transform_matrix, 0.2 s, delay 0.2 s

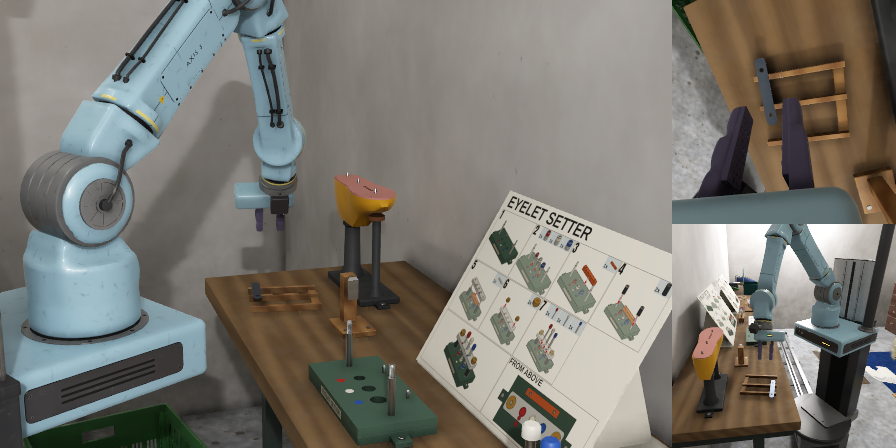R 562 161 944, 29 37 -88, 80 -61 1, 26. Base. Camera -543 -1035 1341, 71 67 -24, 69 -73 1
matrix: 0.533 0.796 0.287 0.562 0.705 -0.605 0.369 0.161 0.467 0.005 -0.884 0.944; gripper: 0.026
base: 0.000 0.000 0.000

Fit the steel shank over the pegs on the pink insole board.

matrix: 0.537 0.793 0.288 0.550 0.699 -0.609 0.375 0.167 0.473 -0.001 -0.881 0.877
